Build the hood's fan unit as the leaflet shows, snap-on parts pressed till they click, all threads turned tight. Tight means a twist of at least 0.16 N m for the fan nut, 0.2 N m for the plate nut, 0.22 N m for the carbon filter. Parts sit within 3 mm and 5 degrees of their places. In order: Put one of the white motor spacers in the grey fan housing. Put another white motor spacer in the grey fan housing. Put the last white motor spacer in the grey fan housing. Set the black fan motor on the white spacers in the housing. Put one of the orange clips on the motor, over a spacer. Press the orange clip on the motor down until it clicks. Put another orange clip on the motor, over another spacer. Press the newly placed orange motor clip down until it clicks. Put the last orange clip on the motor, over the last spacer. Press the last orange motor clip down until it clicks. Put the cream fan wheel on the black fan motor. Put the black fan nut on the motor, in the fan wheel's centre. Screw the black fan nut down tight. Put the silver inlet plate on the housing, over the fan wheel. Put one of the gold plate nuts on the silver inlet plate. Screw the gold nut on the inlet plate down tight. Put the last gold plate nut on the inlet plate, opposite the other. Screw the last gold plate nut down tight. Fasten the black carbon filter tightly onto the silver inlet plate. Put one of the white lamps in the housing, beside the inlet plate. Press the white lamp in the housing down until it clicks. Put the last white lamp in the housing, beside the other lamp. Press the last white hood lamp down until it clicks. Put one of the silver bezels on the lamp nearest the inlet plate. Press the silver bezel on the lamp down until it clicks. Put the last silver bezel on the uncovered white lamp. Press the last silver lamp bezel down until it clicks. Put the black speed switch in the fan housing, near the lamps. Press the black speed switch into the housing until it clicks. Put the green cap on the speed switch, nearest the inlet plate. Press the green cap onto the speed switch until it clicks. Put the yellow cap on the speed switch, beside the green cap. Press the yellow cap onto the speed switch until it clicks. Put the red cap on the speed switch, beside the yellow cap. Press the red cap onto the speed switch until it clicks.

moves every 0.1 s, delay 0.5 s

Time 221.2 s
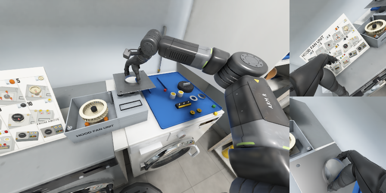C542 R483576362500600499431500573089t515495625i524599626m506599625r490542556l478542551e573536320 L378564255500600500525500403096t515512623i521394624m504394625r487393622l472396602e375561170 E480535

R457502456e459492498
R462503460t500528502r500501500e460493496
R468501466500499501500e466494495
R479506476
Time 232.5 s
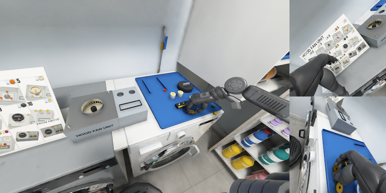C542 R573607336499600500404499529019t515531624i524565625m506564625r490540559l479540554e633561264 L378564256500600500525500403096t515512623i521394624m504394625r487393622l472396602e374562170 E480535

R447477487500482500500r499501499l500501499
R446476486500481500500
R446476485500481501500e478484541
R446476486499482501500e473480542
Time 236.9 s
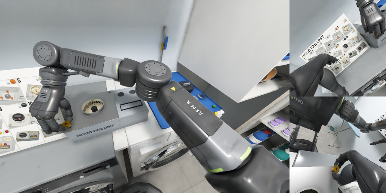C542 R433584298500600500483500401019t516531624i524565625m506564625r490542556l478542551e508544310 L379564256500600500525500403096t515512623i521394624m504394625r487393622l472396602e375561170 E480535

hold
hold
hold
R502500500
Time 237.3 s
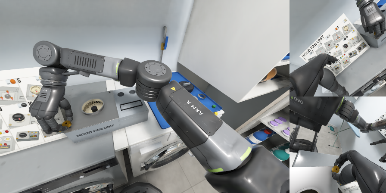C542 R433584298500600500483500401019t515530625i524564625m507563625r490543556l478542551e508544310 L379564256500600500525500403096t515512623i521394624m504394625r487393622l472396602e375561170 E480535

R502502500
R502504500
R502504499
R502503499
Rm499497499
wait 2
Rt501511497i499496498
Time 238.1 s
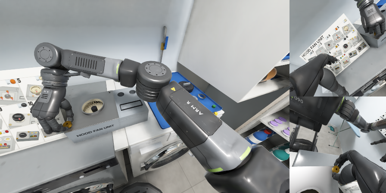C542 R433585298500600500483500401019t515530625i524564625m507563625r490543556l478542551e509545311 L379564256500600500525500403096t515512623i521394624m504394625r487393622l472396602e375561170 E480535

Rt502516495i499493497m500494497l500500501e497505499
Rt502517494e496512500
Rt502517495i499491498m500492497e495517500
Rl501500500e494518499
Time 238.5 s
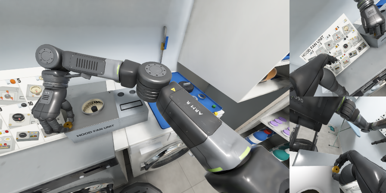C542 R433586298500600500483500401019t515530625i524564625m506563625r490543556l478542551e509545311 L379564256500600500525500403096t515512623i521394624m504394625r487393622l472396602e376561170 E480535

R501499499m500493498
R501501499
R502503499
R502504500
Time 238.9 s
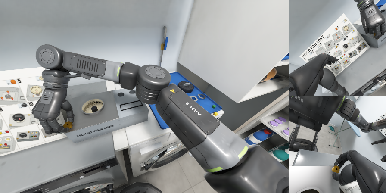C542 R433586298500600500483500401018t515531624i523564625m506563624r490543556l478542551e508549311 L379564256500600500525500403096t515512623i521394624m504394625r487393622l472396602e376561170 E480535

R502503499500501500500
R502502499500503500500
R502502499500515500500
R502502500500536500500e534501521
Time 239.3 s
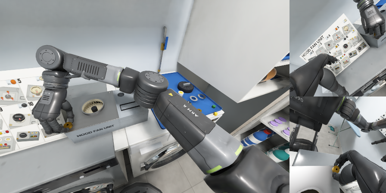C542 R433587298500600500483500401018t515530625i523563625m506562625r490543556l478542551e508552311 L379564256500600500525500403096t515512623i521394624m504394625r487393622l472396602e376561170 E480535

R503501500500553500500
R503501500499560500500
R502501499499557501500e542478514
R502501499499554501500t505517495i499492497
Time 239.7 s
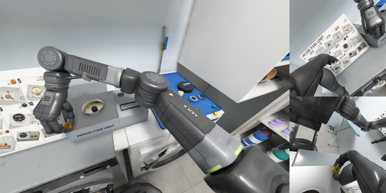C542 R433587298500600501476501403017t514530625i523563625m506562625r490543556l478542551e510553312 L379564256500600500525500403096t515512623i521394624m504394625r487393622l472396602e376561170 E480535

R502501499500550500500
R502501499499548500500
R502501498500546500500
R502502498500546500500e493469488
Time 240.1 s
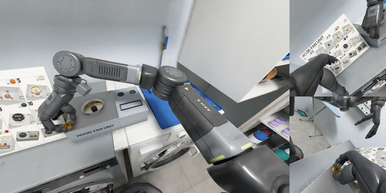C542 R433587298501600500418501443017t513531624i524563625m506563625r490543556l478542551e527549321 L379564256500600500525500403096t515512623i521394624m504394625r487393622l472396602e375561170 E480535

R502502498500550500500e482488491
R502502498500555500500
R501502498500558500500e462495483
R501502499501560500500e453507482
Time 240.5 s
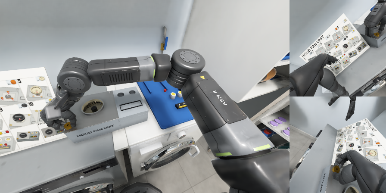C542 R433587298501600500400501503017t514531624i524564625m506563625r490543556l478542551e533534319 L378564256500600500525500403096t515512623i521394624m504394625r487393622l472396602e375561170 E480535

R501502499500562500500
R501502499500563499500
R501502499500562499500e451500465
R501502499500560499500
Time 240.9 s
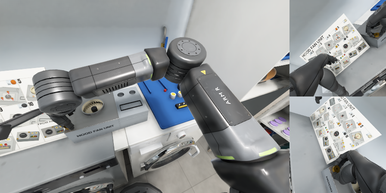C542 R433587298500600499425501566017t515532624i524564625m506563625r490543556l478542551e524529314 L378564256500600500525500403096t515512623i521394624m504394625r487393622l472396602e375561170 E480535

R501501499501542499500
R502502499500521499500
R502502500
hold
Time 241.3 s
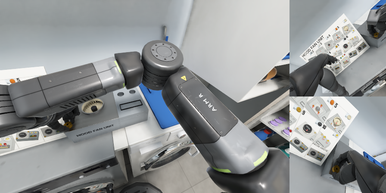C542 R433587298500600499497501600017t515532624i524564625m506563625r490543556l478542551e507531305 L378563256500600500525500403096t515512623i521394624m504394625r487393622l472396602e375561170 E480535

hold
R501501500500499500500t501509498i499494499m500496499
R501501500500495500500t500501500i500499500m500499500
R501501500500477500500t500499500i500501500m500501500e513493509
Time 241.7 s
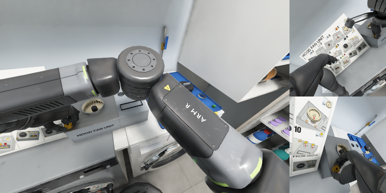C542 R433587298500600500534500594017t516532624i524564625m506562625r490543556l478542551e500533299 L379564256500600500525500403096t515512623i521394624m504394625r487393622l472396602e376561170 E480535

R501501500500457500500t500499500i500501500m500502500
R502500501500444500500t500498500i500502500m500502500
R502499501500441500500t500498500i500502500m500502500e543501531
R502498501500441501500t500498500
R501498501500442501500i500499500e544513528
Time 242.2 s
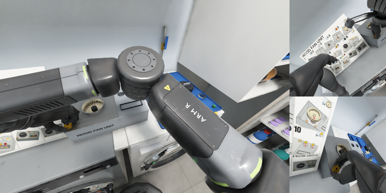C542 R433587298500600500524500597020t516530625i525566625m506563625r490543556l478542551e501532301 L379564256500600500525500403096t515512623i521394624m504394625r487393622l472396602e376561170 E480535

R502499501499443501500t500498500m500501500r500500503l500500502
R501498501500443500500r500500504l500500503
R501498501500446501500i499500500r500498505l501498505e525524515
R500498501500448501500r500499503l500499503
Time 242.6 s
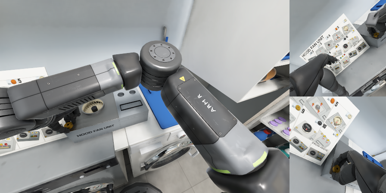C542 R433588298501600500459501591024t516528625i524568625m506566625r490543556l478542551e517532312 L379564256500600500525500403096t515512623i521394624m504394625r487393622l472396602e375561170 E480535

R501499501499450501500
R501499501499451500500r500500502l500500501
R500499501499451500500t499500500m501500500
R500499501500448500500r500500502l500500502
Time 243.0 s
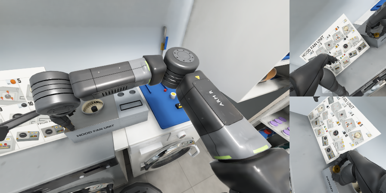C542 R433587298501600501407501537026t516526625i524567625m506567625r490543559l478542554e530540320 L378564256500600500525500403096t515512623i521394624m504394625r487393622l472396602e375561170 E480535

R500499500500445500500r500500502
R501499499500442501500e457500482
R501499498500441500500r500499501l501499501e452479475
R501498499500440501500e446469466
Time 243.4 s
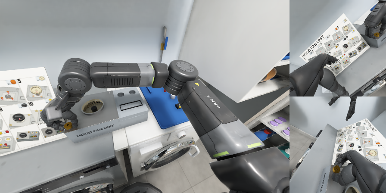C542 R433587298501600500406501465026t516526625i524567625m506567625r490542563l478540557e530551322 L378564256500600500525500403096t515512623i521394624m504394625r487393622l472396602e375561170 E480535

R500498499500445501500r500499501
R500498499500463501500l500499501
R502500499501483500500
R503500501t500503500i500499500m500499500e492506495
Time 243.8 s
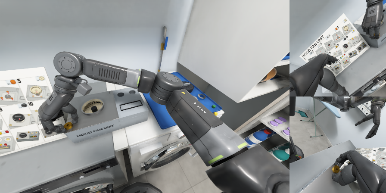C542 R433588298501600500448500415026t515526625i524567625m507567625r490542565l478541558e515553316 L378564256500600500525500403096t515512623i521394624m504394625r487393622l472396602e375561170 E480535

Rt500506500i500495500m500495500l501500500
R501499500500499499500
Rt500502499i501500500m500499500
R501499499501501500500t501506498i500499499m499498498
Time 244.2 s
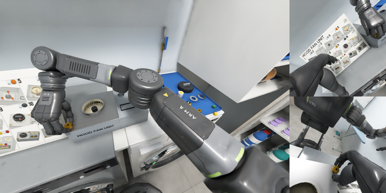C542 R433587298499600499506499400026t515526625i524567625m507567625r490540566l478539559e501548306 L379564256500600500525500403096t515512623i521394624m504394625r487393622l472396602e376561170 E480535

R502499500501517500500t500509497i499497499m499496498r500500497l500500498
R502499500500538500500t500508498i499498499m500497499
R502499500500553501500t500508498i499498499m500497499r500500497l501500497e553504537
R503499500500558501500t501508498i499496499m500496499r500500497
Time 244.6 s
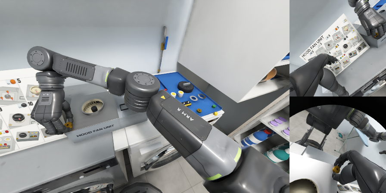C542 R433587298500600499509499400020t515529625i524564626m507565626r490540566l479539559e499550304 L379564256500600500525500403096t515512623i521394624m504394625r487393622l472396602e375561170 E480535

R502498500500559501500t501509497m500496498l501501497
R502498499499558501500t502510497i499494499m500495498r500500497e545477516
R502498499499555501500l500500498
R502498499499550501500r500501497l500500498
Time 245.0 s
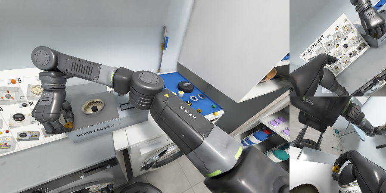C542 R433587299501600501478501402019t515531624i524565625m506564625r490540563l479539558e512551314 L379564256500600500525500403096t515512623i521394624m504394625r487393622l472396602e376561170 E480535

R501499499500547501500l500500498
R501499499500546500500r500501498l500501498
R502499499500546500500e494452480
R502499499500547500500r500501498l500501499e486464480
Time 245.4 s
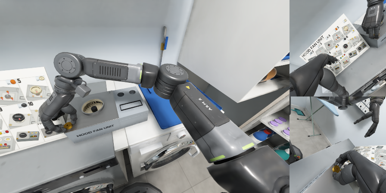C542 R433587298501600501416501445018t515531624i524565625m506564625r490540560l479540554e530544321 L378564256500600500525500403096t515512623i521394624m504394625r487393622l472396602e375561170 E480535

R502499499500550500500
R501499499500554500500e470481478
R501499499500557500500e461497481
R501499499500559500500e454523489
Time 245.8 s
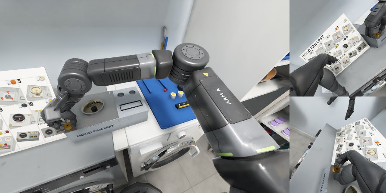C542 R433587298501600500400501505018t515531624i524564625m506564625r490541557l479540552e533527317 L378564256500600500525500403096t515512623i521394624m504394625r487393622l472396602e375561170 E480535

R501499500500559500500e451535490
R501500500500560500500
R501499500500560500500
R501499499500552500500t500507499i499497499m500498499r500501500l500501500
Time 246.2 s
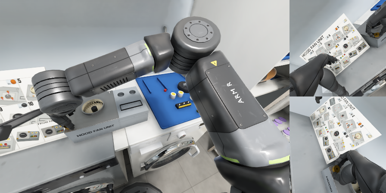C542 R434587298500600500425501566018t515532624i524565625m506564625r490542556l478541551e523520309 L378564256500600500525500403096t515512623i521394624m504394625r487393622l472396602e375561170 E480535

R502499499500533499500t500502500i500499500m500499500r500501500l500501500
R502499500500507499500t500499500i500501500m500501500r500499500l500499500
R503500500500475500500i500502500m500501500r500499500l500499500
R502499500499453500500t500498500i500502500m500502500e530494523
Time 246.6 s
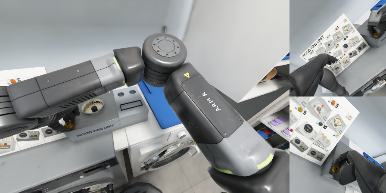C542 R433587298500600500494500600018t515531624i524564625m506563625r490542556l478541551e506529303 L379564256500600500525500403096t515512623i521394624m504394625r487393622l472396602e376561170 E480535

R502499501499443500500m500502500
R501499501500441500500e542500529
R501499500500441501500t500499500r500499502l501500501
R501498500500441501500t500499500r500499503l501499503
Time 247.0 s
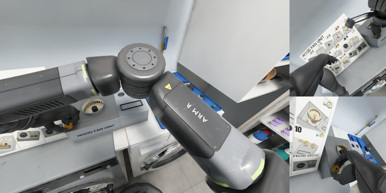C542 R434587298500600500528500596021t515530624i524566626m506565625r490542556l478541551e502531301 L379564256500600500525500403096t515512623i521394624m504394625r487393622l472396602e376561171 E480535

R501499500499442501500t500498500r500499507l501499506e539522525
R501499501499443501500l500499505
R501499501499447501500
R500499501500449501500i499500500r500500502l500500502
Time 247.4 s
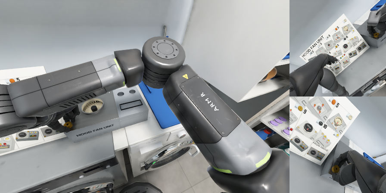C542 R433587298501600500455501590024t515528624i524567626m506567625r490542556l478541551e518530312 L379564256500600500525500403096t515512623i521394624m504394625r487393622l472396602e375561170 E480535

R500498500500451501500r500500502
R500499500499450501500
R500499501499449501500l500500501
R500500500500448501500e473524493
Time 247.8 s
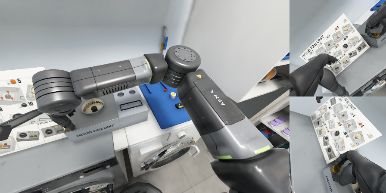C542 R434587298501600500406501533026t515526624i524568626m506567625r491540563l479539557e531540320 L378564256500600500525500403096t515512623i521394624m504394625r487393622l472396602e375561170 E480535

R500499500500445501500r499500501
R501499499500442500500e456495480
R501500499500441500500e450478473
R500499499501441501500e445472464
